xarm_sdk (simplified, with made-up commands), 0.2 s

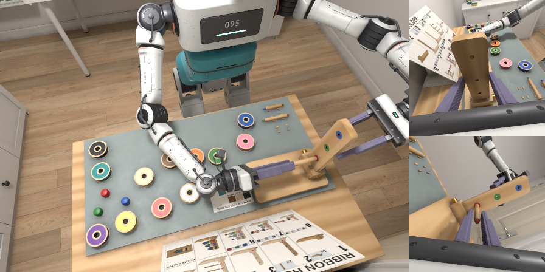R 577 61 112, 1 100 2, 54 -2 84, 20. L 579 176 196, 0 -82 -58, -100 0 0, 60. Base. Camera 779 -252 799, -47 12 -88, 25 97 -1
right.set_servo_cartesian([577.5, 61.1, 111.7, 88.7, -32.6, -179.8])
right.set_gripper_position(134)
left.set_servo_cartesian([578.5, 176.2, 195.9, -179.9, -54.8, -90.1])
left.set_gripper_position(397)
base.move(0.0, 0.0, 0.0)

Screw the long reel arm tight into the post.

right.set_servo_cartesian([578.1, 62.5, 112.0, 88.6, -30.5, -179.7])
right.set_gripper_position(67)
left.set_servo_cartesian([578.9, 175.9, 195.8, -179.9, -54.8, -89.8])
left.set_gripper_position(331)
